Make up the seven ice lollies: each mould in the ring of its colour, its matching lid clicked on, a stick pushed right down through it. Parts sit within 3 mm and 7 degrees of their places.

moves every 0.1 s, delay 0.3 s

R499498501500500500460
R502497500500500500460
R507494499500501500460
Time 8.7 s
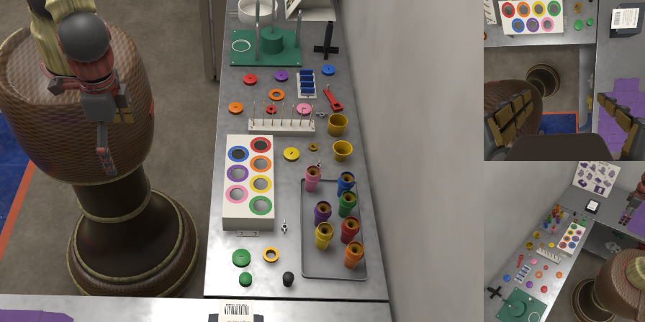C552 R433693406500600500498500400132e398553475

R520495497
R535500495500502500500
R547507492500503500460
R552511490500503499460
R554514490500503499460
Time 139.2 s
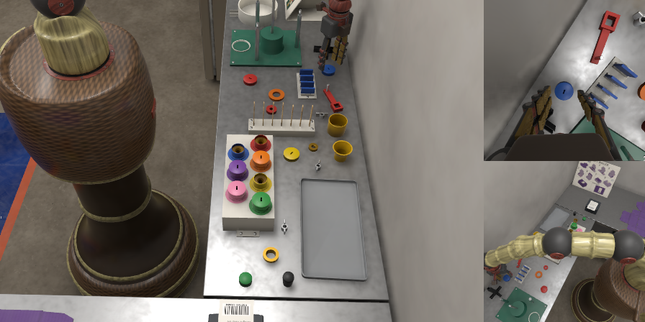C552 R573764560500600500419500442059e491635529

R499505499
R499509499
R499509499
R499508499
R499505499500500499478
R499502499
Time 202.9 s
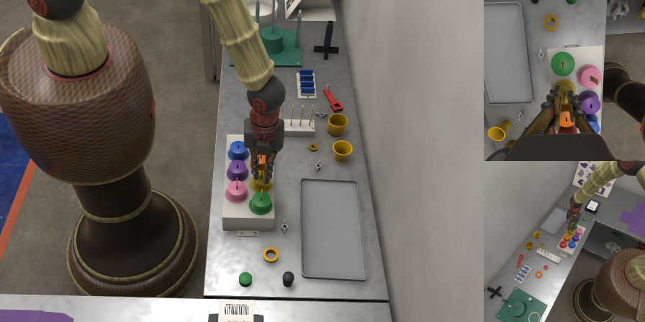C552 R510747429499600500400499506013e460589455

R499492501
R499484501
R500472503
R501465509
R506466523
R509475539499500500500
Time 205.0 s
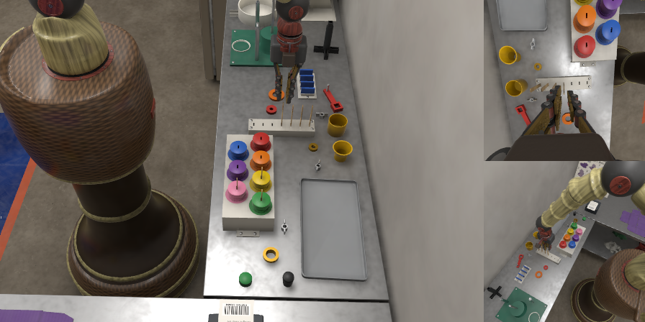C552 R528738492499600494400499504013e466584494

hold
hold
hold
hold
R500498498
hold
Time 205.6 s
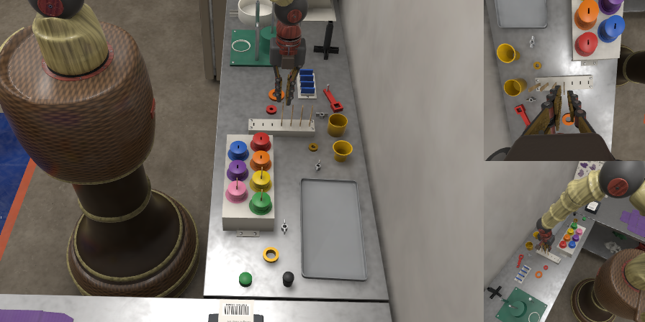C552 R528740493500600495400500504013e466585494

hold
hold
R498503499
R498508498
R499514498
R500516498
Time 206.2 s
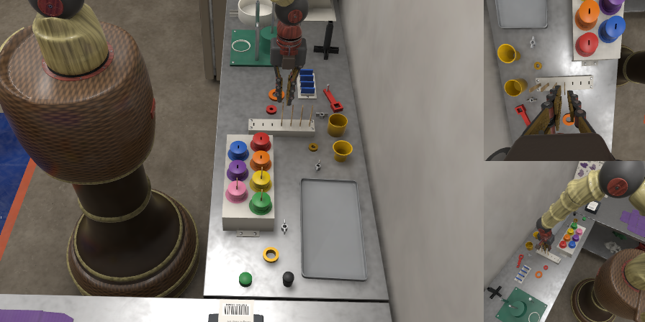C552 R528740492500600495400500504013e466585494

R499517498
R499515498500500500487
R499510498
R498505499
hold
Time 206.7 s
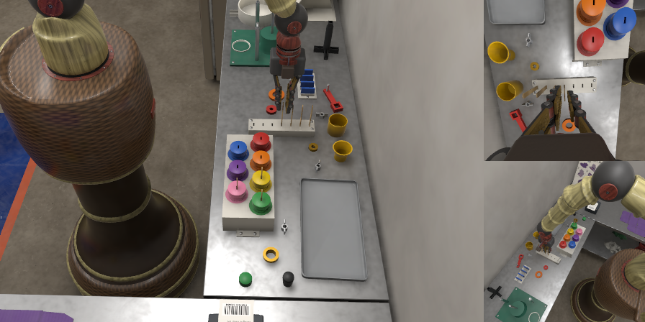C552 R528748492500600495400500504013e470590494

hold
hold
R499499499
hold
Re506500499
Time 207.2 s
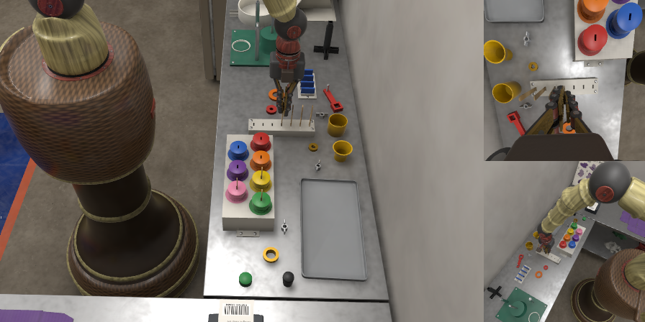C552 R528750492500600495400500504002e472592494

hold
hold
hold
R499493499
R499486500
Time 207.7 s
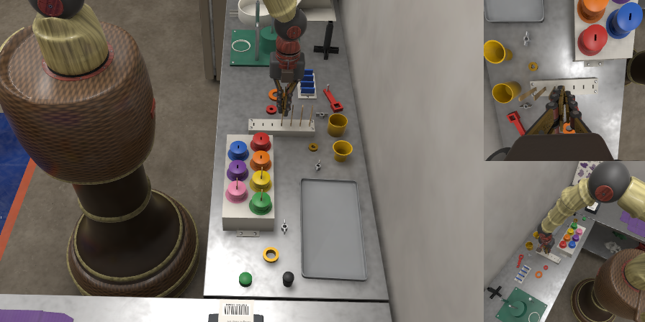C552 R528750492500600495400500504001e472592494

R499477500
R498470498
R494463492
R490458484501500500500
R484460473
R479466464501501501500
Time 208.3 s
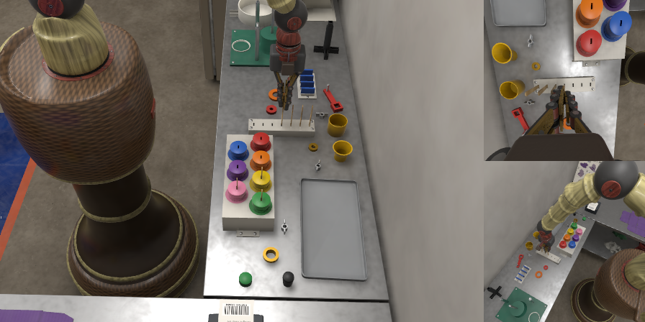C552 R528743492500600495400500504001e468586493

R475474458501501501500
R474479456
R472484455501500501500
R471488454501500501500
R471491453
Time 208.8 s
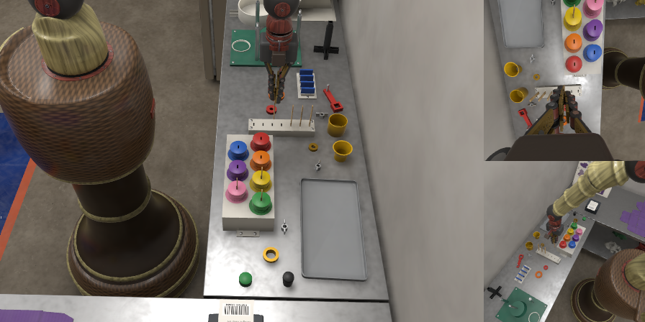C552 R519725478500600497400500504001e454573485

R472493453500501500500
R472496454
R472501456501500501500
R478508464
R484514474
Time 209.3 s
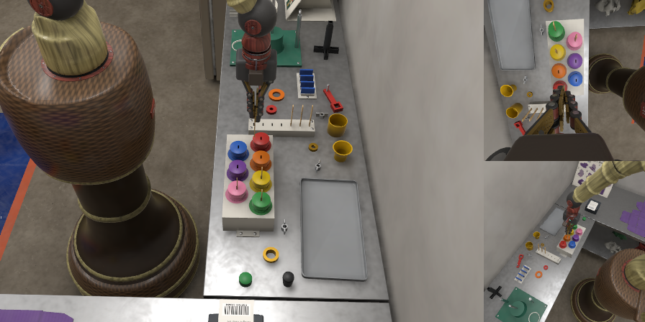C552 R506719457500600499400500505001e443567474

R491515486499500500500
R496512495
hold
hold
R499498501
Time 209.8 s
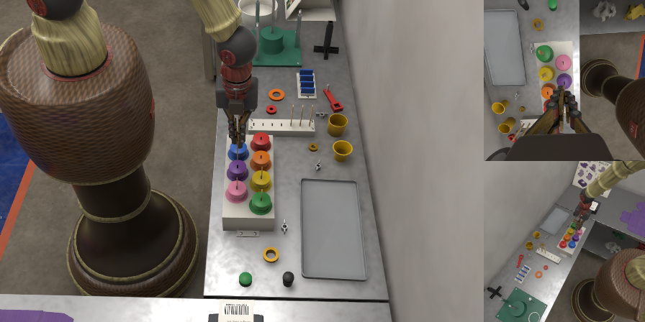C552 R494724438500600501400500505001e441568465

hold
hold
hold
hold
R499498502
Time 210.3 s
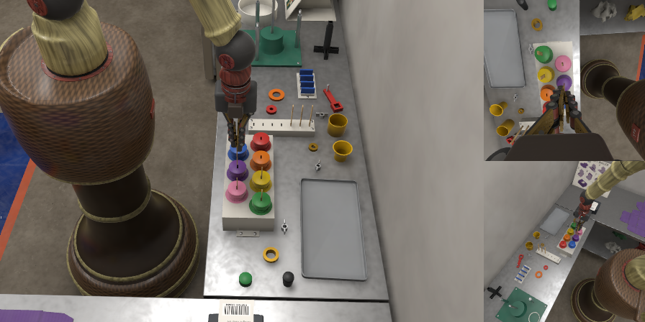C552 R494725438500600500400500505001e442569464

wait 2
R499499501
hold
R499500501
R499501501
R499503501500501500500
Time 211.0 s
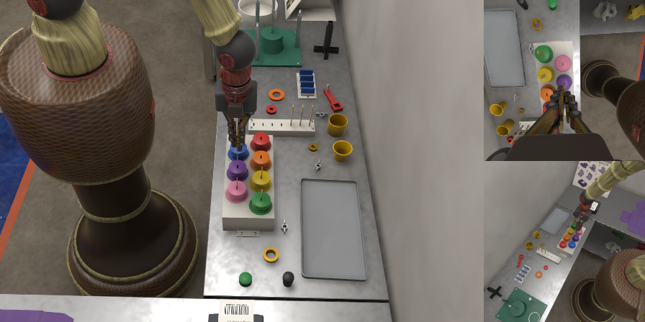C552 R494725438500600500400500505001e442569465

R500504500
R500505500
R499505500
R498505501
R498504501
